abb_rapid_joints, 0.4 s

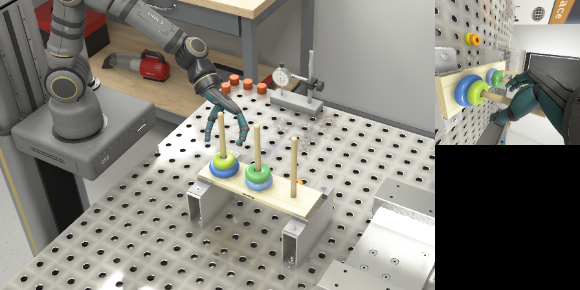R joints -33 8 -16 119 -78 35 47, 516 17 211, 19 -68 -70, 96 27 0, 62, tips 13 2 105, 18 77 106, 3 76 105. Torso joints 586. Base. Camera 1154 -917 1114, -45 63 -63, 84 53 -6
MoveAbsJ [-33.4,7.9,-15.8,119.1,-77.7,35.2,47.3], vmax, fine, tool0;
g_MoveTo 62.3;
Set_thumb [12.7,1.8,104.6];
Set_index [17.6,76.9,105.5];
Set_middle [3.3,76.4,105.2];
Set_torso [585.7];
Set_base [0.0,0.0,0.0];

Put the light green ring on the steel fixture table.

MoveAbsJ [-33.8,15.4,-16.5,122.0,-90.8,32.5,65.1], vmax, fine, tool0;
Set_thumb [12.8,2.1,104.6];
Set_index [17.6,76.7,105.5];
Set_middle [3.3,76.1,105.2];
Set_base [0.1,0.2,0.0];
